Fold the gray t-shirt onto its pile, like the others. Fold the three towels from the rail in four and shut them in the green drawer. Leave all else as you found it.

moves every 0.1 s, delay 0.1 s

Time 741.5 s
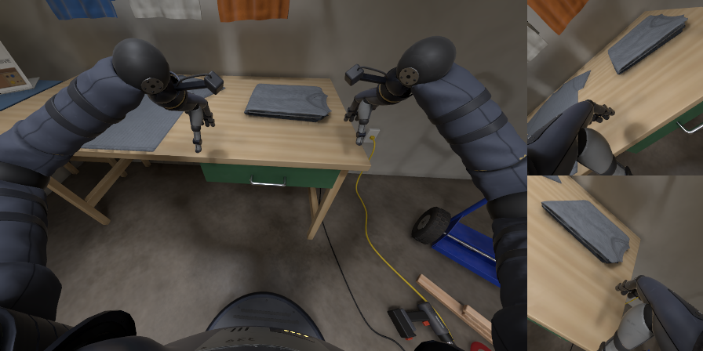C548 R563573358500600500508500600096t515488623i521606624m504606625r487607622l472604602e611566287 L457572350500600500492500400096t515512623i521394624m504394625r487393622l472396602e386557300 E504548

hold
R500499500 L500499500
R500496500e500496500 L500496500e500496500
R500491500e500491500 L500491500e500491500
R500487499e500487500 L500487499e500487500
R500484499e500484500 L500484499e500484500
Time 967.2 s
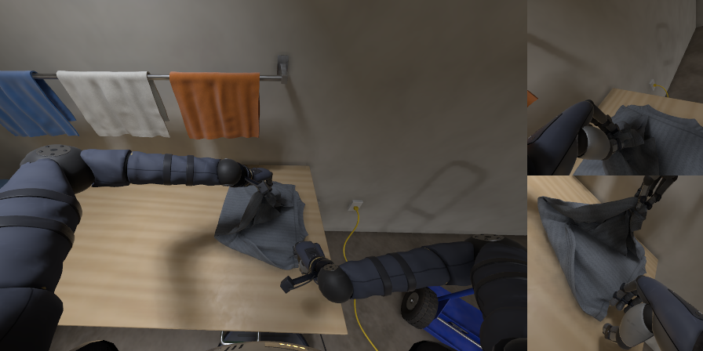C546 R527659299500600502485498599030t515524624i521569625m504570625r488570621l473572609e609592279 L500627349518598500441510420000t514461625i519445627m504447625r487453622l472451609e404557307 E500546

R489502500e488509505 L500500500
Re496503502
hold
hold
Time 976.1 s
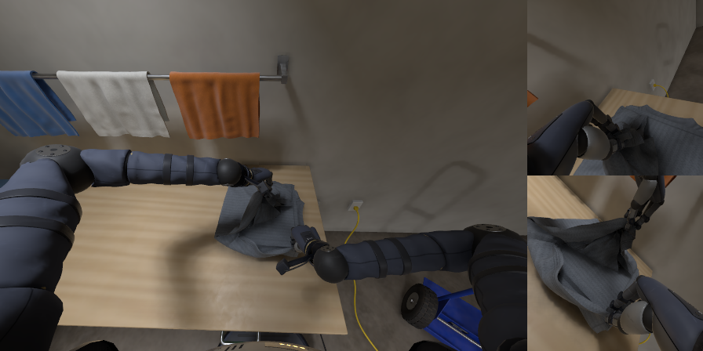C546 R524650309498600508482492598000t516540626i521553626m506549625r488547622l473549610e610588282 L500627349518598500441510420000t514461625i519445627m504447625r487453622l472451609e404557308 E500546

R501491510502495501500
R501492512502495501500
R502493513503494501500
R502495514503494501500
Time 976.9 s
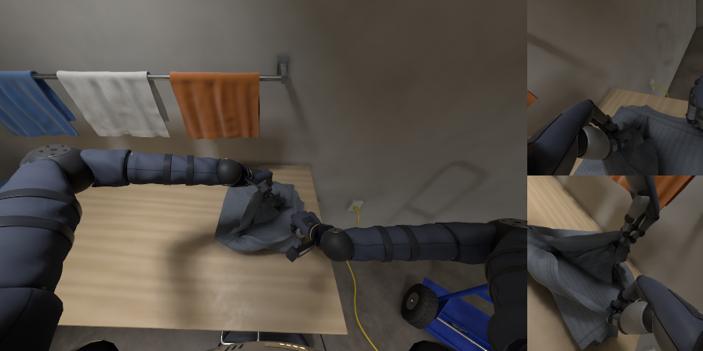C546 R525646321496599513466486593000t516540626i521553626m506549625r488547622l473549610e614581281 L500627349518598500441510420000t514461625i519445627m504447625r487453622l472451609e404557308 E500546

R503507518500495500500
R502508517500496500500
R502508515500497500500
R501509513
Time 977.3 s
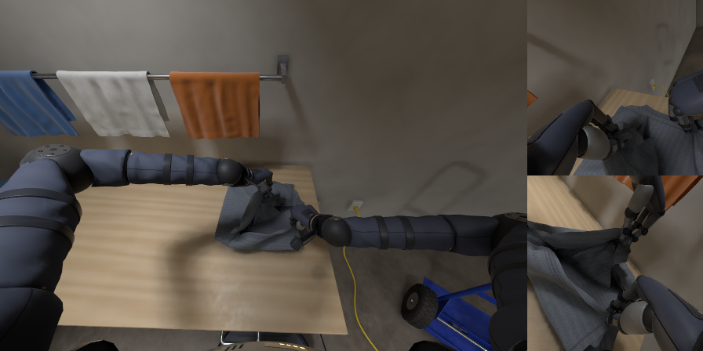C546 R526649329495599513459486590000t516540626i521553626m506549625r488547622l473549610e614578283 L500627349518598500441510420000t515460625i519445627m504446625r487453622l472451609e404557308 E500546

R501510512500499500500
R501510511500498500500
R502509509
R502508507501499501500
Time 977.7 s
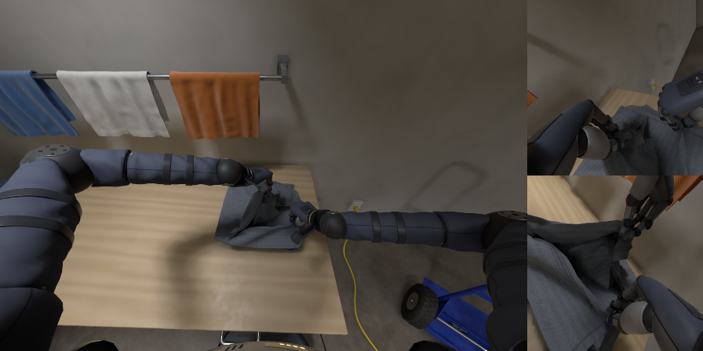C546 R527653334494599512457487589000t516540626i521553626m506549625r488547622l473549610e613579284 L500627349518598500441510420000t515460625i519445627m504446625r487453622l472451609e404557308 E500546

R501505504
hold
hold
hold
hold
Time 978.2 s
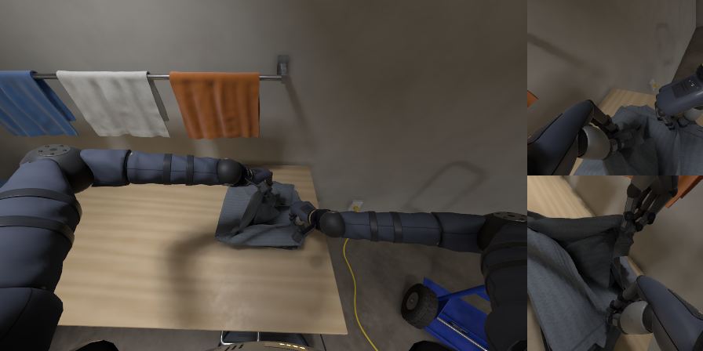C546 R527655336493599513456486589000t516540626i521553626m506549625r488547622l473549610e612580284 L500627349518598500441510420000t515460625i519445627m504446625r487453622l472451609e404557308 E500546

hold
R500501502
R501502504
R502502506501500500500
R502502506502500500500
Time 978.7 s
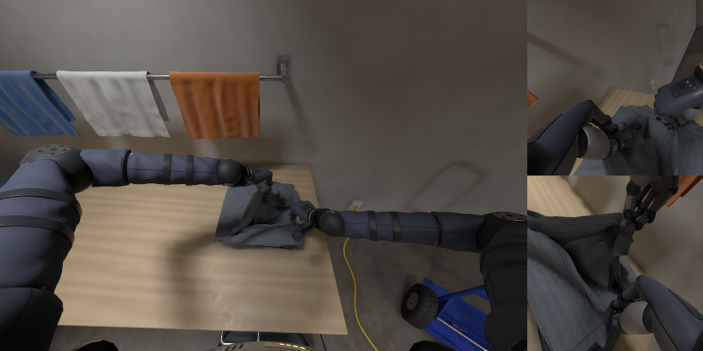C546 R528656337493599513456486589000t516540626i521553626m506549625r488547622l473549610e612580284 L500627349518598500441510420000t515460625i519445627m504446625r487453622l472451609e404557308 E500546

R501503506502500501500e499499501
R501502505e498499502
R501501503
hold
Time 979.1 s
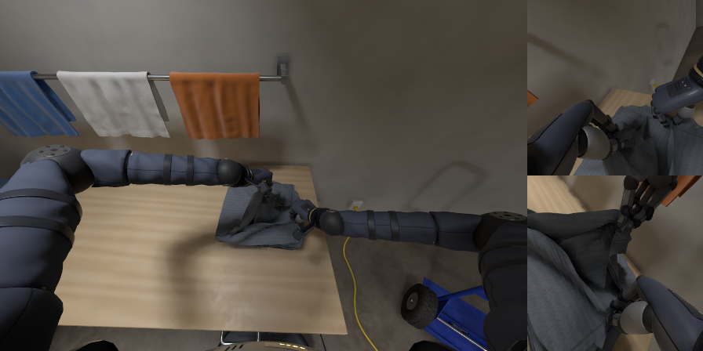C546 R528657340493599515456483588000t516540626i521553626m506549625r488547622l473549610e612580285 L500627349518598500441510420000t515460625i519445627m504446625r487453622l472451609e404557308 E500546

hold
hold
R500499502501500500500t503535482i498479490l499501500
R500499505t501522490i499488495m499499498r499506501l498507501
R500499507501500501500t500500497i500507500m498511500r499516501l498515501
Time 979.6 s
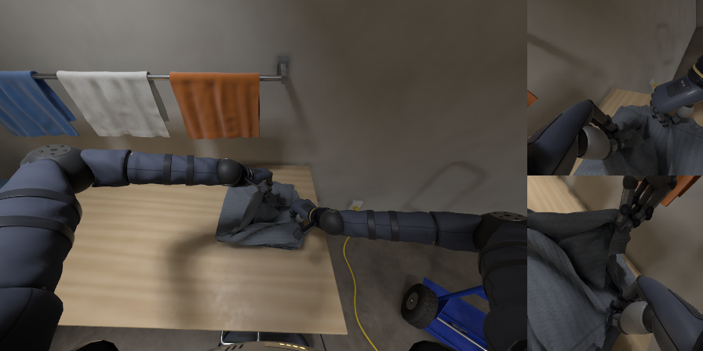C546 R528657341493598516456483588000t516540625i521553626m506549625r487547622l472549610e612580285 L500627349518598500441510420000t515460625i519445627m504446625r487453622l472451609e404557308 E500546

R500499507502500501500t499485499i500515499m499515500r499520500l499522500
R499499506502500501500t499482500i499517499m499520501r500513500l501516499
R499499505t499483501m500514500r501508499l501508499
R500499504t500493500i500505500m500507500r501505500l501503499
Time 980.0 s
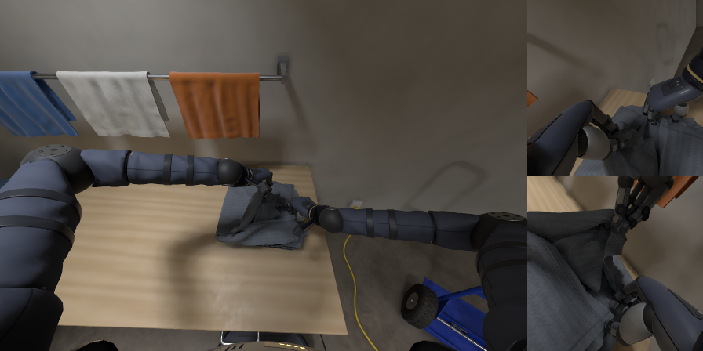C546 R528656344491598518457480588025t515527624i521567625m504566625r487566622l471570610e611581285 L500627349518598500441510420000t515460625i519445627m504446625r487453622l472451609e404557308 E500546

R500499503501500500500t500499500m500501500
R500498502i500499500
R501497501499500500500i500499500m500499500
R501495501
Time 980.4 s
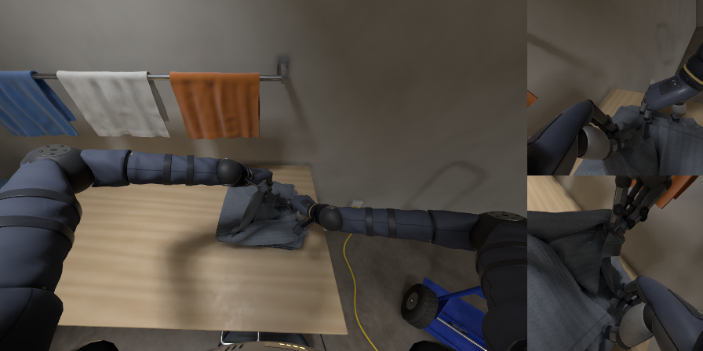C546 R528656345491598518457480588031t515524625i521570625m504570625r487570622l472572609e611581285 L500627349518598500441510420000t515460625i519445627m504446625r487453622l472451609e404557307 E500546

R501494501
R502494501499500499500
R503493501
R502492500
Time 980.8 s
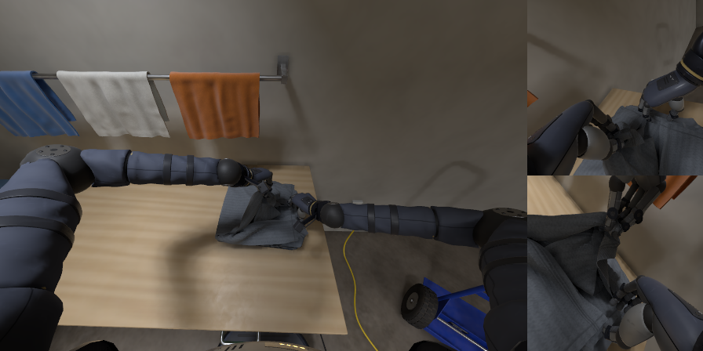C546 R529653345492598517456481588030t515524625i521569625m504570625r487570622l472572609e611579286 L500627349518598500441510420000t515460625i519445627m504446625r487453622l472451609e404557308 E500546

R502492500499500500500
hold
hold
hold
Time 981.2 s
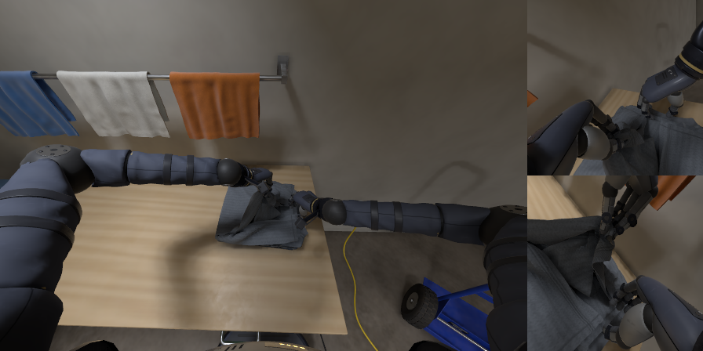C546 R530651345492598516456482588030t515524625i521569625m504570625r487570622l472572609e612576286 L500627349518598500441510420000t515460625i519445627m504446625r487453622l472451609e404557308 E500546

R507496497499499499500
R514493493497499498500
R519491489496499498500e512480493
R521490487496499498500e514479490
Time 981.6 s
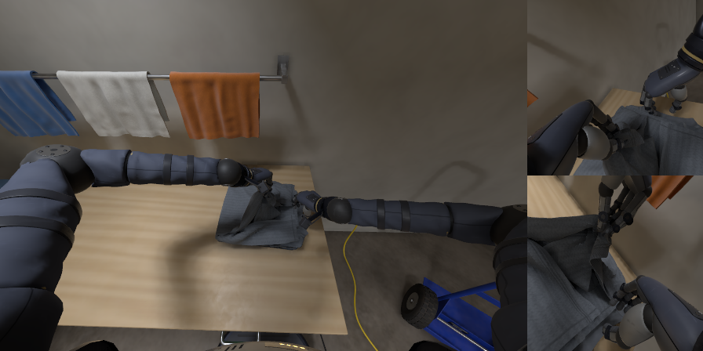C546 R534649343494599513455486588030t515524625i521569625m504570625r487570622l472572609e614574284 L500627349518598500441510420000t515460625i519445627m504446625r487453622l472451609e404557307 E500546

R523489487495499497500e515480487
R524489487494499497500
R523489488495499497500
R521490488495499497500
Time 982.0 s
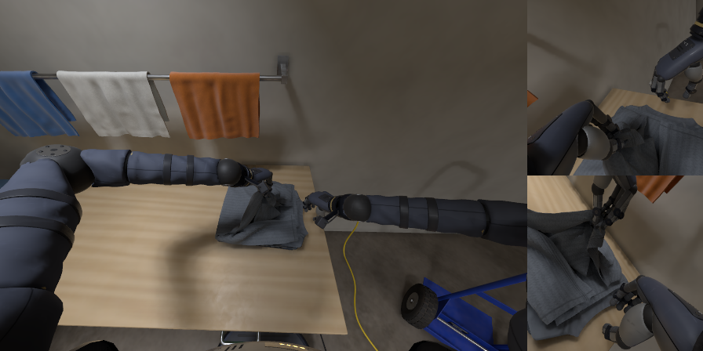C546 R544644337497600506454494588030t515524625i521569625m504570625r487570622l472572609e621565279 L500627349518598500441510420000t515460625i519445627m504446625r487453622l472451609e404557308 E500546

R519491489496499498500
R516492491497499499500
R509496495498499499500
hold
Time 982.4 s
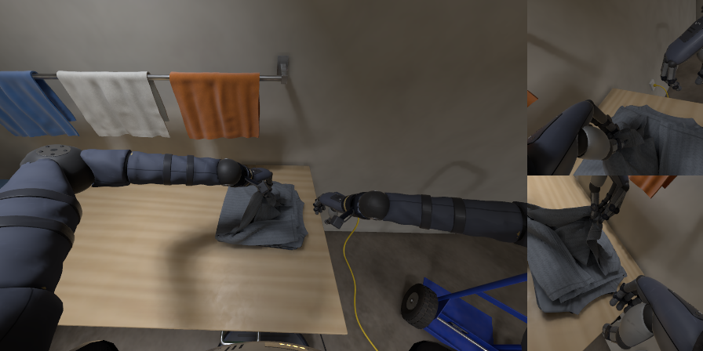C546 R552641333500600501452499588030t515524625i521569625m504570625r487570622l472572609e625560272 L500627350518598500441510420000t515460625i519445627m504446625r487453622l472451609e404557308 E500546

R500500500
hold
hold
L503500496500500501500
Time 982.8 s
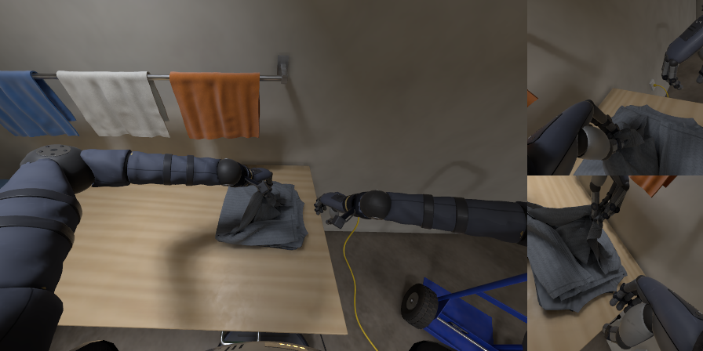C546 R552641332500600500452500588030t515524625i521569625m504570625r487570622l472572609e626559271 L500627349518598500441510420000t515460625i519445627m504446625r487453622l472451609e404557307 E500546

L506501492500499501500
L508502490501498502500
L509502490501498502500
L510502489501498502500
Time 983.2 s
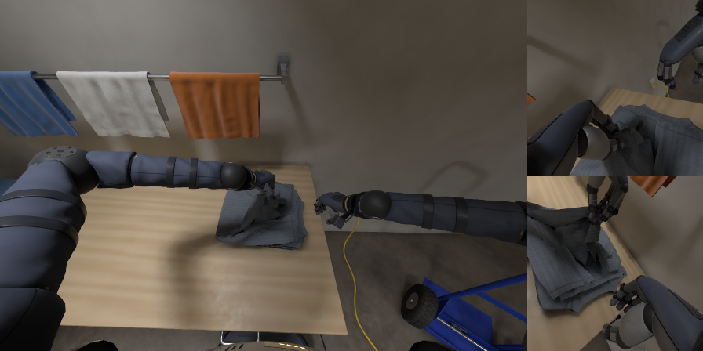C546 R552641333500600500452500588030t515524625i521569625m504570625r487570622l472572609e626559272 L503628346515599501443510419000t515460625i519445627m504446625r487453622l472451609e405559308 E500546

L510504489501497502500
L510505488501497503500
L510505488501497503500
L510505488502497503500
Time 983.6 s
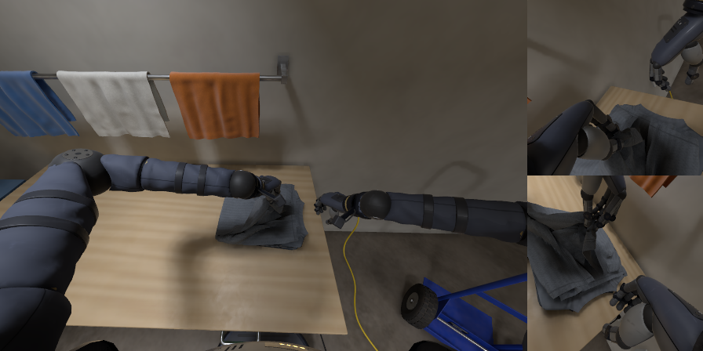C546 R552641333500600500452500588030t515524625i521569625m504570625r487570622l472572609e626559272 L507629342512599503446509417000t514460625i519445627m504446625r487453622l472451609e409562310 E500546

L511506487502497503500
L511508487503497502500
L511509487504496502500
L511510487505495502500
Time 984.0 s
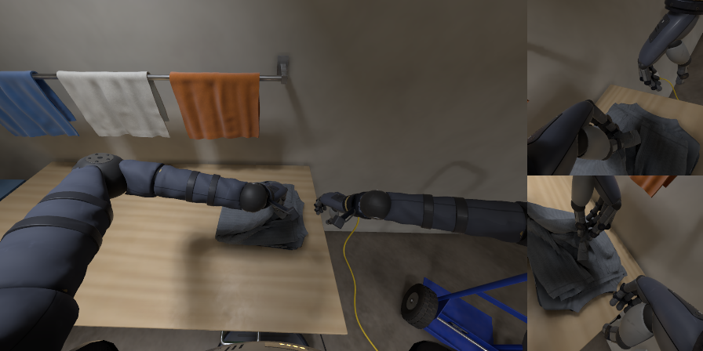C546 R552641333500600500452500588030t515524625i521569625m504570625r487570622l472572609e626559272 L511633336508599507450510414000t514460625i519445627m504446625r487453622l472451609e415565311 E500546

L511512487505495502500e520512503
L510513488505496502500
L510513488505496502500
L510514489504495502500
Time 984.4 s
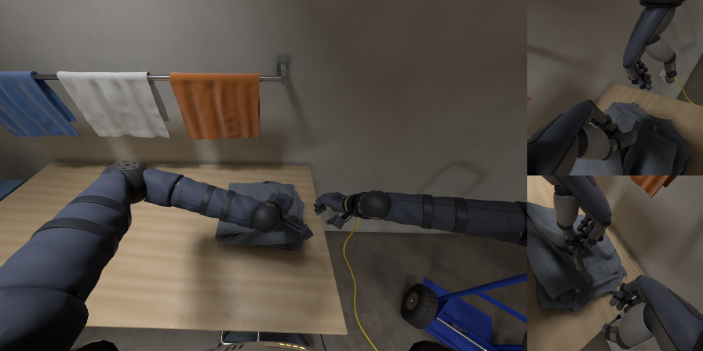C546 R552641333500600500452500588030t515524625i521569625m504570625r487570622l472572609e626559272 L516638331504599515455515412000t514460625i519445627m504446625r487453622l472451609e424571313 E500546

L509514490504495502500
L508514490505496501500
L508514491505497500500
L507514492505498500500e515511498
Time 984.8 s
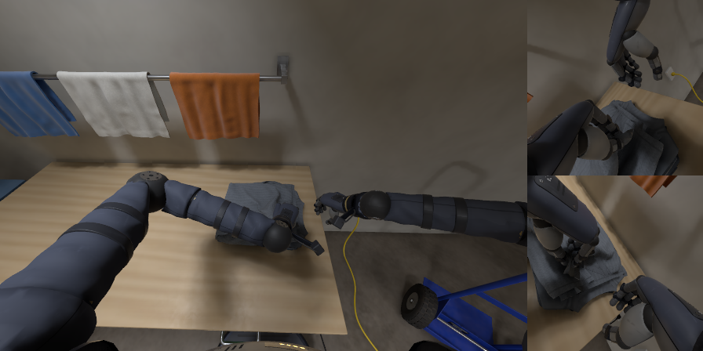C546 R552641333500600500452500588030t515524625i521569625m504570625r487570622l472572609e626559272 L519644327501598522461521410000t514460625i519445627m504446625r487453622l472451609e432579312 E500546

L506513493504498500500
L506513494504498500500
L505514494504498499500
L504513494504498499500
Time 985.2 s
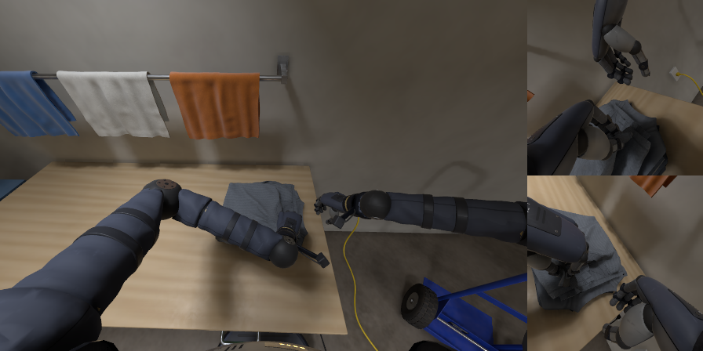C546 R552641333500600500452500588030t515524625i521569625m504570625r487570622l472572609e626559272 L522650324501596528464526411000t514460625i519445627m504446625r487453622l472451609e438584310 E500546

L504512496504498499500
L504511496503499499500
L503510496503499500500
L502505498
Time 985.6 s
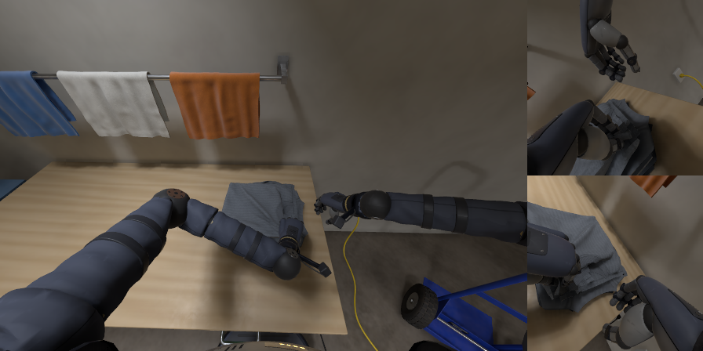C546 R552641333500600500452500588030t515524625i521569625m504570625r487570622l472572609e626559272 L524655323501594533466531411000t514460625i519445627m504446625r487453622l472451609e442590308 E500546

hold
L500500500
hold
L500500499
L500499497t504475489i501513495m500504498r500495501l499495501
L500498495t502497497i502499498m500493500r500490500l499487501
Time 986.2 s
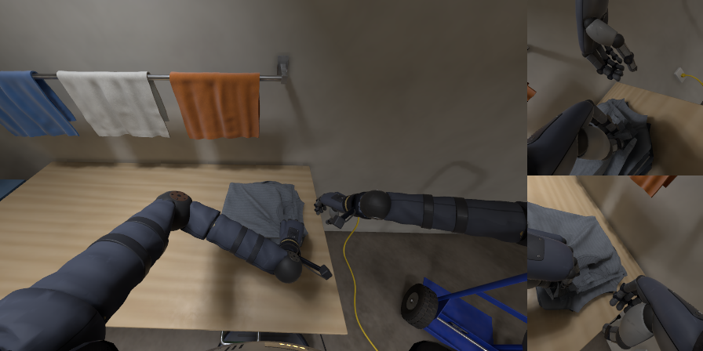C546 R552641333500600500452500588030t515524625i521569625m504570625r487570622l472572609e626559272 L524656322501594534466532412000t514460625i519445627m504446625r487453622l472451609e443591307 E500546

L500497494t501513499i501488499m500489500r499482500l500480501
L499496494501500499500t500516500m500487500r500485500l501485500
L499496494502499499500t500518500i500487499m500490500r501492499l501492499e497508496
L498497495502499500500t500508500i500495500m500495500r501494500l501496499e497511494
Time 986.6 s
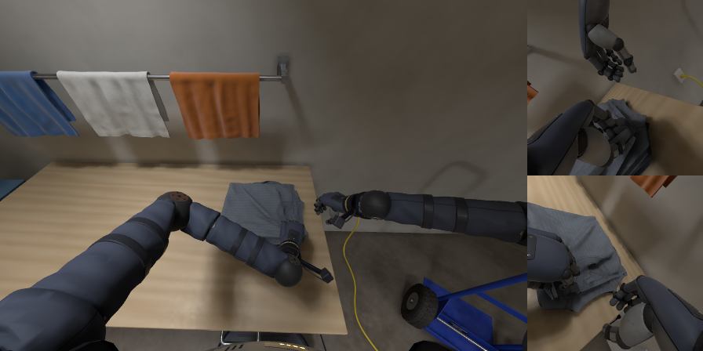C546 R552641333500600500452500588030t515524625i521569625m504570625r487570622l472572609e626559272 L524655320502594535467533412017t515468624i521436626m504436625r486437622l472434610e443591307 E500546

L498496495t500501500m500499500
L498495497i500501500r500497500
L499495498l500499500
L499495498
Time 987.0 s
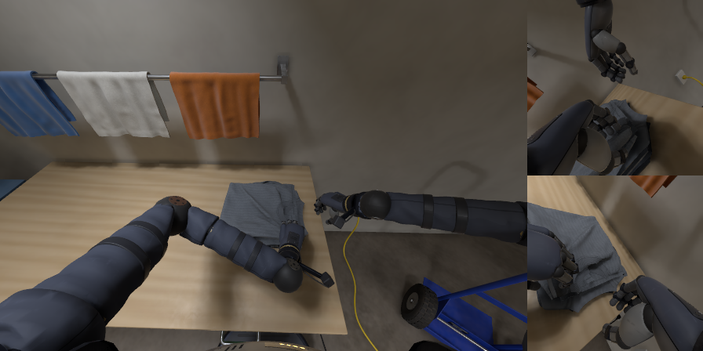C546 R552641333500600500452500588030t515524625i521569625m504570625r487570622l472572609e626559272 L524653318501593536467535412029t515475624i521431626m504431625r487431622l473430609e442594306 E500546

L499495498499500500500
L498494498
L498493499499500500500
L499493499
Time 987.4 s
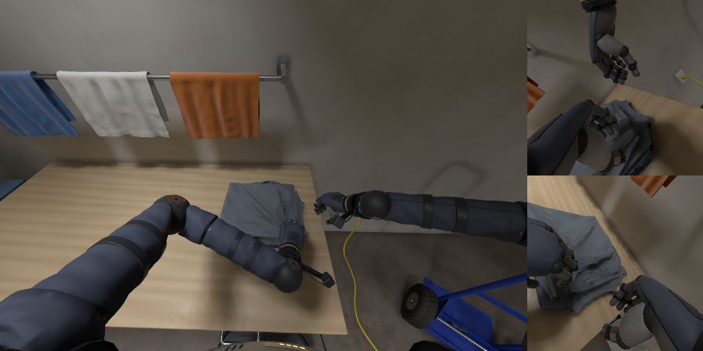C546 R552641333500600500452500588030t515524625i521569625m504570625r487570622l472572609e626559272 L523651317501594535467534412028t515475624i521432625m504431625r488431621l473429609e441593306 E500546

L499493499499500500500
L499493499
L499496500499500500500
hold
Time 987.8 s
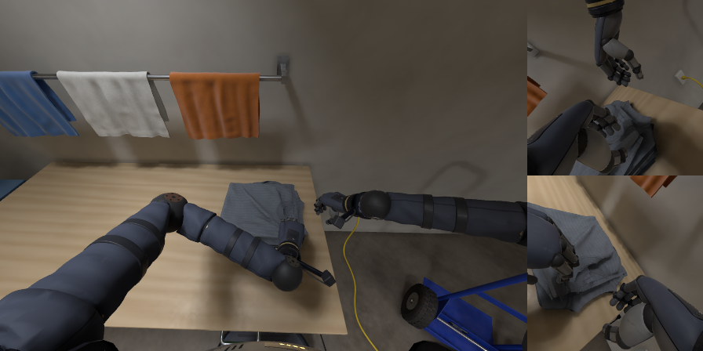C546 R552641333500600500452500588030t515524625i521569625m504570625r487570622l472572609e626559272 L523647317501594534467533411028t515475624i521432625m504431625r488431621l473429609e440592307 E500546

hold
L494496505499500500500
L488492510498500500500
L484489514497500500500e481485506
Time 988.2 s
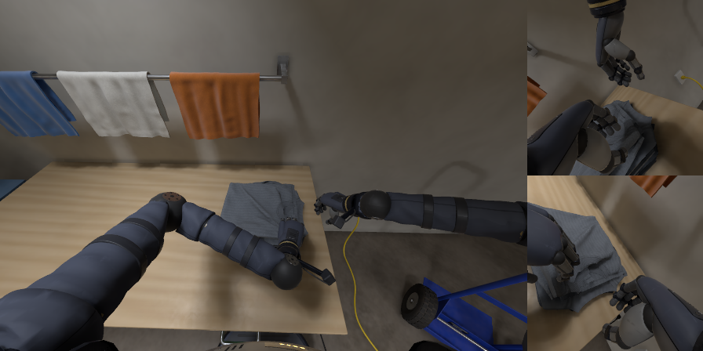C546 R552641333500600500452500588030t515524625i521569625m504570625r487570622l472572609e625559272 L521647318501594533467532411028t515475624i521432625m504431625r488431621l473429609e438591307 E500546

L482488516496499500500
L481487518495499500500
L480487519495499500500
L478485520495499500500
